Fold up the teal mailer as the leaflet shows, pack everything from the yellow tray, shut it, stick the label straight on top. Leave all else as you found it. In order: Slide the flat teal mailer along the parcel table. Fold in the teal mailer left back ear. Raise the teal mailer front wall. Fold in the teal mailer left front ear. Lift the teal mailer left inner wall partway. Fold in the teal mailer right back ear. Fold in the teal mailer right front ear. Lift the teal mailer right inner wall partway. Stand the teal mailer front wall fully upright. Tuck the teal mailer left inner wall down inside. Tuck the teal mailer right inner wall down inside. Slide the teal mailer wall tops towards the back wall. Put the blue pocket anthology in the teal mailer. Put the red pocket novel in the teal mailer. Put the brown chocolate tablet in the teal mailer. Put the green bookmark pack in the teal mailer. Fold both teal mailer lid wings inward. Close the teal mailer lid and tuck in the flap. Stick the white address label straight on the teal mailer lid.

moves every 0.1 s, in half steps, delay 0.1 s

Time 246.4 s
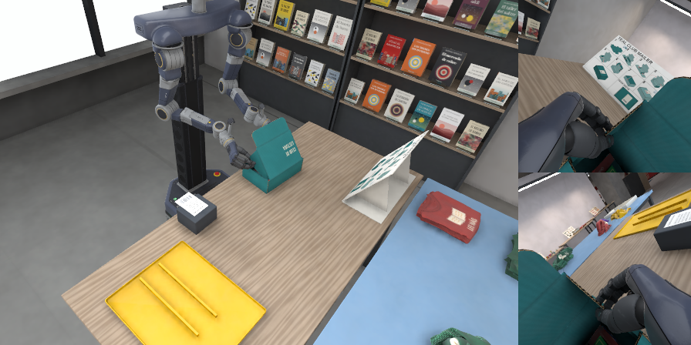C542 R509745542592529474473499404001t515540624i523556626m504556626r488548621l478550608e402730617 L549745583528530409404501471002t514460625i521442627m504444626r488454620l478450609e471730689

R505518504504490502500l486503502 Lt500502499i500498499m500497500r500497500l500498500
Rr500499499l485504502 Lt500502500i500497500m500496500r500496500
R507516505i497485494m501490495l483504502 Lt500506499i500495499m500493499r500495500l497487502
L498500508t500514500i499488499m500487500r498480501l495475501
Rt504523490i497483493l482505502 L491490536t501521500i499480498m500485500r498477502l496474500
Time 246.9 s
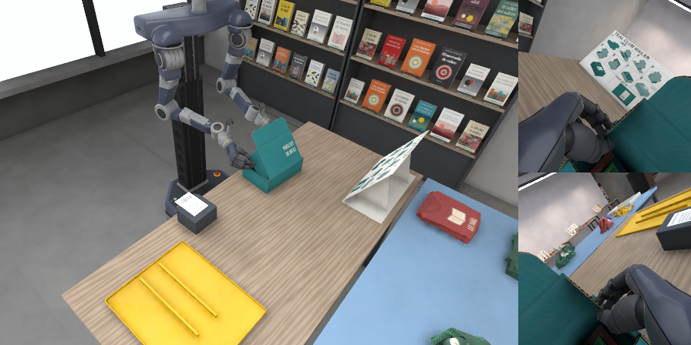C542 R509745542593530477476499403001t515540624i521556626m503556626r488547620l478550608e401729617 L548745584525531408403500474018t514467624i521435626m504435625r487445620l475438610e468729689

L490482554503502501500t501525500i499476499m500482500r499471501l498480500
Rl480506501 L497480546507508500500t501523500i500481500m500480500r501475501l499482499
Rt502523490l499497499 L508478533512514500500l500488499
L512478525516518500500i500497500r501491499
L515476521519520501500l500496499
